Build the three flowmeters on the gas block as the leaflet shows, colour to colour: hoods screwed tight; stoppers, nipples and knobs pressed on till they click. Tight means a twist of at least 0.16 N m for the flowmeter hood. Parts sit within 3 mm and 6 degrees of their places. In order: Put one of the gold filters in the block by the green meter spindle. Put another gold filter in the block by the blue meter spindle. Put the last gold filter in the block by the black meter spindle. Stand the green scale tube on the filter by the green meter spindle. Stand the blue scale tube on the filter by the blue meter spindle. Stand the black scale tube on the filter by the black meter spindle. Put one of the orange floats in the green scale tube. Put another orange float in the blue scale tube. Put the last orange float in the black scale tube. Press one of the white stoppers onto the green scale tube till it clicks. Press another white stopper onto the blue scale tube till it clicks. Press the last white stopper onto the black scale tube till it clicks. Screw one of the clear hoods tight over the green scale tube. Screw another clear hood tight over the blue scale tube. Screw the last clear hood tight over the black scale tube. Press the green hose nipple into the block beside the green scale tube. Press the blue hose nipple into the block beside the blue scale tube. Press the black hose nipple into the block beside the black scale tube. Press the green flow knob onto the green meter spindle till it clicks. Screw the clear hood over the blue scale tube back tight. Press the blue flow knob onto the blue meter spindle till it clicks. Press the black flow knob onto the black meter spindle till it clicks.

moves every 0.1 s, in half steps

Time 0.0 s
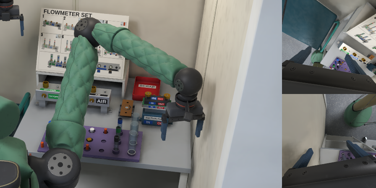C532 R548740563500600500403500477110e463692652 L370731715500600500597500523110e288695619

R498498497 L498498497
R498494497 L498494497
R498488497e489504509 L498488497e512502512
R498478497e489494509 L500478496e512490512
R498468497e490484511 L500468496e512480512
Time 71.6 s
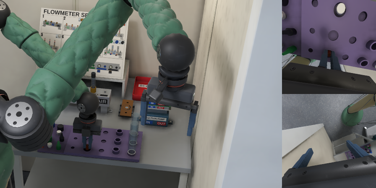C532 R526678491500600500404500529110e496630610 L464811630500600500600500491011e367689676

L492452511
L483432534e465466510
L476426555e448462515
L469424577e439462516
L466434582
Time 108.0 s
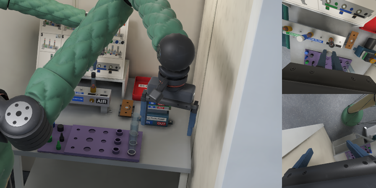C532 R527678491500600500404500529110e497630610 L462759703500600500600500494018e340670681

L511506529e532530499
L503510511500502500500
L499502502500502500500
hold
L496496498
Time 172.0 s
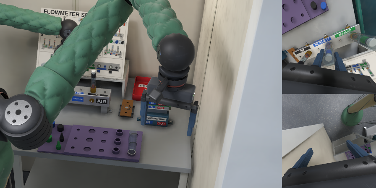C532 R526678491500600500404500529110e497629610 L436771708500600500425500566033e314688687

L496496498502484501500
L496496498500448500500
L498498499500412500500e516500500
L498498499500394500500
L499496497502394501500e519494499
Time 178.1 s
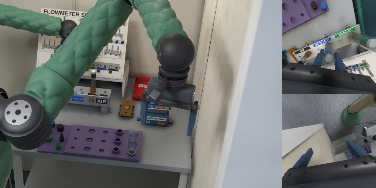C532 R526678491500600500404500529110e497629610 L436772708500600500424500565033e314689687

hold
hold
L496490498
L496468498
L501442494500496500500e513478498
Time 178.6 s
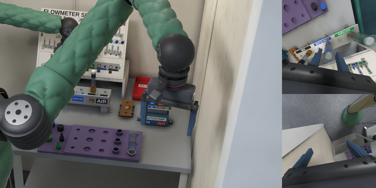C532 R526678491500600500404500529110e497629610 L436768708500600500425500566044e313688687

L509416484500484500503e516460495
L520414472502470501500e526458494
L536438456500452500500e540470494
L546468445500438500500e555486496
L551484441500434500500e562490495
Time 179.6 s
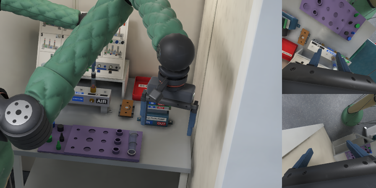C532 R526678491500600500404500529110e497629610 L459752682500600501405500470047e333672683

L550498438500432500500e567496486
L550502438498430499500e568498485
L552502439499432497500e569496483
L549506440501432498500e570498481
L549508440500432500500e571500479
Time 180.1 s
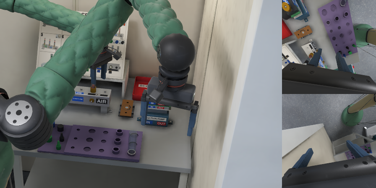C532 R527678491500600500404500529110e497629610 L473754666500600501441500419047e349668679

L550512438500432500500e574502477
L549514440500432500500e573506476
L549518440501432498500e573508474
L551522441501432498500e573508471
L549522440498432499500e574510470
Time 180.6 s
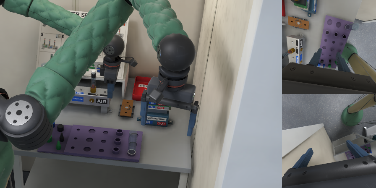C532 R527678491500600500404500529110e497629610 L487759650500600501499501400047e366665672

L551524437498430499500
L550524438501432498500
L549524440501434498500e573514463
L548524442500434500500e570510459
L547526444500434500500
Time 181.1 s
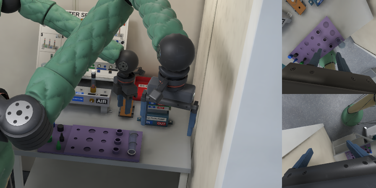C532 R527678491500600500404500529110e497629611 L501767634499600500557500418047e384665662

L545530447501438498500
L539540450501444498500
L530544462499458497500e547556480
L516540475498474499500e530568496
L506530489500488500500e518558501
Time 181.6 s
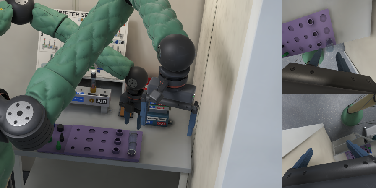C532 R527678491500600500404500529110e496629611 L510778625500600500584500446047e396673656

L499514497e513534498
hold
hold
L497496496
hold
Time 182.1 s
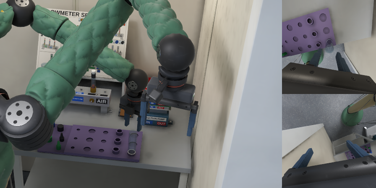C532 R526678491500600500404500529110e496629611 L510779624500600500585500447047e396675656

hold
L497498501
hold
hold
hold
L499512497500498500500e508540502
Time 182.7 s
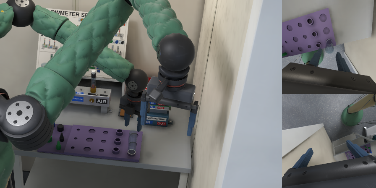C532 R526678491500600500404500529110e496629611 L510779625500600500585500447047e396675656

L501528498e504568509
L498540499e508572507
L497540501e510548499
L498540499e512542495
L497538496501500498500e510554499
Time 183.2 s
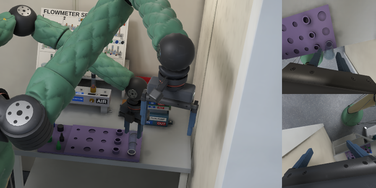C532 R527678492500600500404500529110e496629611 L510788625500600500585500447047e397687657

L497530496e503564504
L496518498e500558504
L496508500e505534498
Le507516495
hold
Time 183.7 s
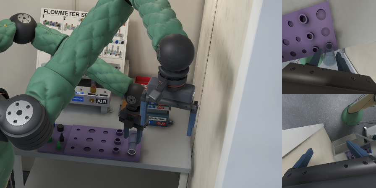C532 R526678491500600500404500529110e496629611 L510795625500600500585500447047e396695659

L499494497500500500495
hold
hold
hold
L496496498500500500495
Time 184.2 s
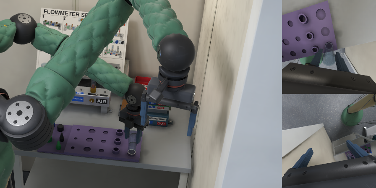C532 R527678491500600500404500529110e496629611 L510795625500600500585500447042e396695659

hold
L498496499500500500495
hold
L496498498500500500495
hold
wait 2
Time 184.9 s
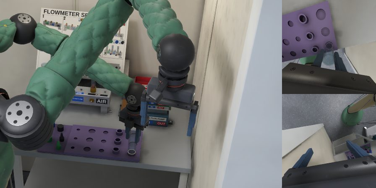C532 R526678491500600500404500529110e496629611 L510795625500600500585500447033e396695659

L496472500500498500500
L492446507500494500500
L478426531500482500500
L464418558500468500500e461460524
L452422574500458500500e450456529
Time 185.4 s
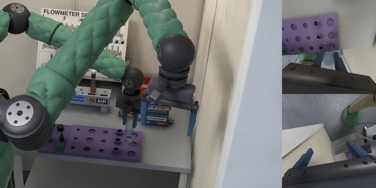C532 R527678491500600500404500529110e496629611 L506781631500600500591500459033e389686663

L449430581500452500500e445460529
L447440585500450500500e443468528
L447444585500450500500
L446442589500448500500
L445442588500450500500
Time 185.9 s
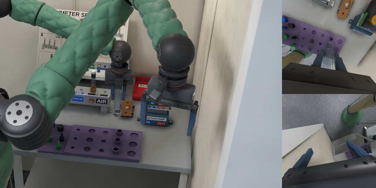C532 R527678491500600500404500529110e497629611 L492764657500600500600500509033e372675671

L444442590500450500500e449472518
L444444586500450500500
L447444585500450500500
L446446587500450500500
L446444589502448501500e459480507
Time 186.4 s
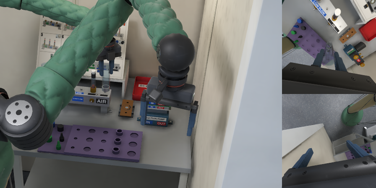C532 R526678491500600500404500529110e497629610 L478750681500600500585500553033e355665676

L446444587502448501500e466478504
L447446585500450500500e469482503
L447448585500452500500
L454468571500458500500
L461494558500466500500
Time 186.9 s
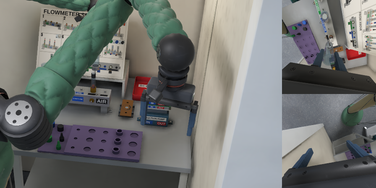C532 R526678491500600500404500529110e497629610 L465739703500600500554500584033e343658678

L477526533500480500500
L492548511e517534507
L499558497502500501500
L497558496
L495558497
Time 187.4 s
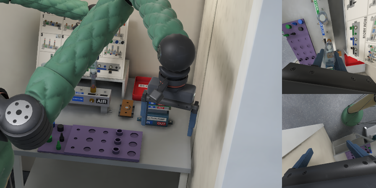C532 R527678491500600500404500529110e497629610 L464753706500600500550500587033e343664679

L496556500e519544506
L496550498e520540504
L496538498e520538504
L497520496e517528502
Le516518500
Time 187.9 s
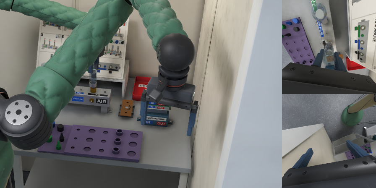C532 R526678492500600500404500529110e497629610 L464764706500600500550500587033e344670681

hold
hold
hold
hold
L497502501
L499506502498500499500
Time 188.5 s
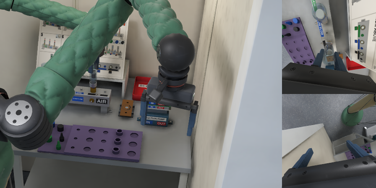C532 R526678491500600500404500529110e497629610 L464764706500600500550500587033e344670681

L500508500
L498506499
L496504498
L496506498
hold
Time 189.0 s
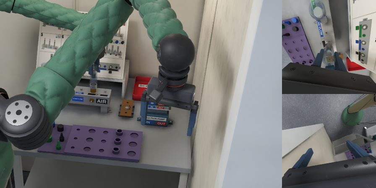C532 R526678491500600500404500529110e497629610 L464766706500600499550501587033e344672681

hold
hold
hold
hold
hold
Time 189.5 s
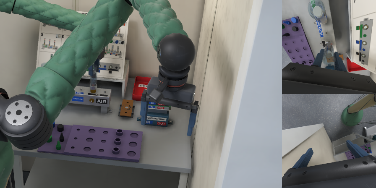C532 R527678492500600500404500529110e497629610 L464767706500600499550501587033e345673681

L497494496
L497494496
hold
hold
L496504498500500500504
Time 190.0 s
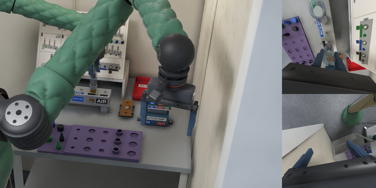C532 R526678491500600500404500529110e497629610 L464767706500600499550501587033e345673681

L496510498
L497512496
L497508496
L496504498
L498502499501508498500
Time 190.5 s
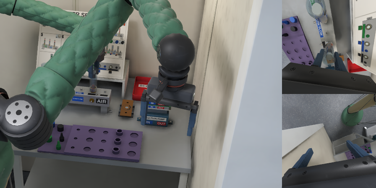C532 R526678491500600500404500529110e497629610 L464770706500600499550501587033e345674681

L496498498501546498500e515520501
L496498498501586498500
L498498499501606498500e506538506
L498498499501610498500
L498498499501612498500e507536504
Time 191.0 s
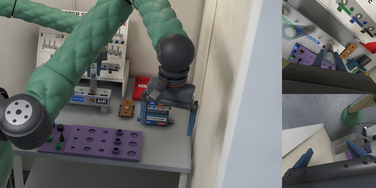C532 R526678491500600500404500529110e497629610 L464770706499600499597501522033e344679682

L498498499501612498500
L498498499501612498500e505534503
L498498499499610497500
L498498499499612497500e510534503
L499498497499612497500
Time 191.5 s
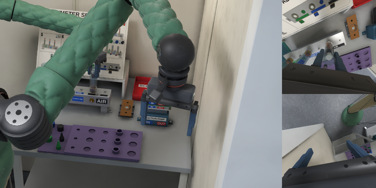C532 R526678491500600500404500529110e497629610 L464770706499600500577501436033e342684684

L499498497499612497500e506528501
L499498497499612497500
L499498497499608497500e511528501
L499498497499612497500
L499498497498612499500e507526499
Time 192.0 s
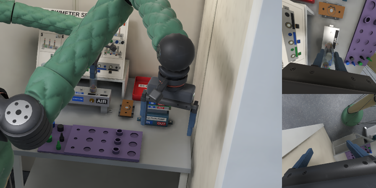C532 R526678491500600500404500529110e497629610 L464770706500600501476501403033e341688684

L499498497498612499500
L499498497498612499500e512526500
L499498497498610499500
L497498496498610499500e512524500
L497498496498610499500
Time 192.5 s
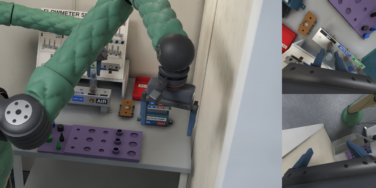C532 R526678491500600500404500529110e497629610 L464770706500600501404500470033e340691685

L497498496498612499500e512526500
L497498496498612499500
L497498496498610499500e517518498
L497498496500602500500
L497498496500568500500
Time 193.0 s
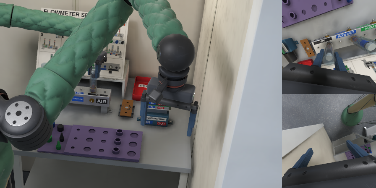C532 R526678491500600500404500529110e497629610 L464770706501600500421500562033e340693685

hold
L497498496500504500500
hold
hold
L496496498
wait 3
L497496496500496500511
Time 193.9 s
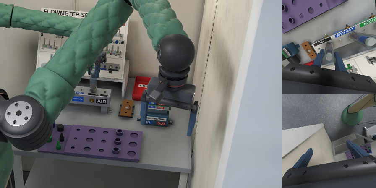C532 R526678491500600500404500529110e497629610 L464770706501600500424500566033e339694685

L497498496500484500500
L497498496499448502500
L499498497499412502500e516506495
L498496499500394500500e518500496
L498496499500390500500e514500496
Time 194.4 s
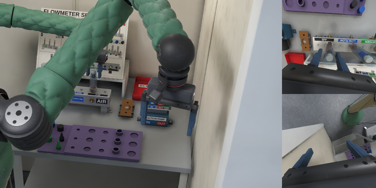C532 R526678491500600500404500529110e497629610 L464771705500600500403500526044e340693685

L496496498500390500500e514498496
L496496498500392500500
L496496498500392500500e514500496
L496498498500388500500
L498496499500388500500e518500496
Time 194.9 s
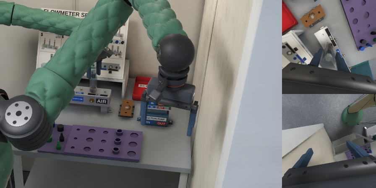C532 R526678491500600500404500529110e497629610 L464771705500600500435500424044e340690685

L498496499500388500500
L498496499500386500500e516496495
L496498498500388500500
L496496498500386500500e516496495
L496496498498384499500e521492495
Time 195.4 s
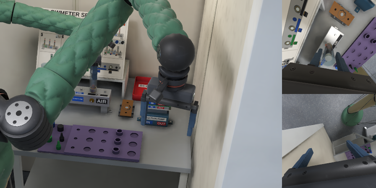C532 R526678491500600500404500529110e497629610 L464771705500600500534500406044e341687684

L498494499498388499500
L496496498500386500500e521496495
L497498496500386500500
L498496499500384500500e519496494
L496496498500384500500
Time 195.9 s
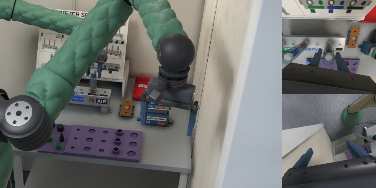C532 R526678491500600500404500529110e497629610 L464771706500600500598500481044e343682683

L496494498500384500500e522490494
L496498498500386500495
L498496499500386500500e524492493
L496498498498388499495
L496496498500416500495e522494494
